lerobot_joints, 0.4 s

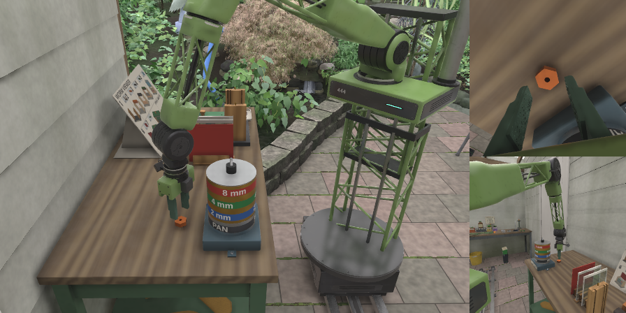R joints 8 62 98 0 21 -118, 887 -114 827, 0 0 -100, -94 -35 0, 46. Torso joints 816. Base. Camera 1316 622 1499, -57 -65 -50, -75 66 0
{"j1.pos": 7.8, "j2.pos": 61.6, "j3.pos": 97.7, "j4.pos": 0.2, "j5.pos": 20.7, "j6.pos": -118.5, "grip.pos": 45, "t1.pos": 815.6, "forward.pos": 0.0, "left.pos": 0.0, "turn_left.pos": 0.0}

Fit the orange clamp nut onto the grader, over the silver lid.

{"j1.pos": 7.8, "j2.pos": 62.9, "j3.pos": 97.4, "j4.pos": 0.0, "j5.pos": 19.7, "j6.pos": -118.3, "grip.pos": 45, "t1.pos": 815.6, "forward.pos": -0.1, "left.pos": -0.1, "turn_left.pos": 0.0}
